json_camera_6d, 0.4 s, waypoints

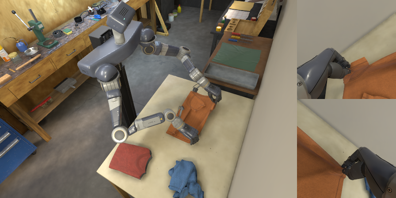R 280 250 1109, 29 72 63, 81 17 -57, 0, tips 13 38 124, 22 49 125, 4 51 125, -12 47 121, -28 49 109. L 453 19 1220, 29 71 64, -81 -17 56, 0, tips 14 -40 125, 21 -52 126, 3 -50 125, -13 -47 122, -28 -48 109. Base. Camera 1859, -10 -66 -75
{"right": {"position": [0.280, 0.250, 1.109], "rotation": [0.515, -0.676, 0.527, 0.805, 0.172, -0.567], "gripper": 0.000, "thumb": [0.013, 0.038, 0.124], "index": [0.022, 0.049, 0.125], "middle": [0.004, 0.051, 0.125], "ring": [-0.012, 0.047, 0.121], "little": [-0.028, 0.049, 0.109]}, "left": {"position": [0.453, 0.019, 1.220], "rotation": [-0.504, 0.683, -0.529, -0.813, -0.167, 0.558], "gripper": 0.000, "thumb": [0.014, -0.040, 0.125], "index": [0.021, -0.052, 0.126], "middle": [0.003, -0.050, 0.125], "ring": [-0.013, -0.047, 0.122], "little": [-0.028, -0.048, 0.109]}, "base": [0.000, 0.000, 0.000]}

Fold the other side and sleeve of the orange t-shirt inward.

{"right": {"position": [0.270, 0.244, 1.112], "rotation": [0.516, -0.677, 0.525, 0.780, 0.117, -0.615], "gripper": 0.000, "thumb": [0.021, 0.078, 0.102], "index": [0.019, 0.026, 0.113], "middle": [0.005, 0.039, 0.119], "ring": [-0.012, 0.047, 0.121], "little": [-0.028, 0.049, 0.109]}, "left": {"position": [0.416, 0.002, 1.235], "rotation": [-0.510, 0.683, -0.523, -0.786, -0.122, 0.606], "gripper": 0.000, "thumb": [0.021, -0.082, 0.100], "index": [0.019, -0.027, 0.114], "middle": [0.005, -0.039, 0.119], "ring": [-0.013, -0.048, 0.122], "little": [-0.028, -0.049, 0.109]}, "base": [0.000, 0.000, 0.000]}
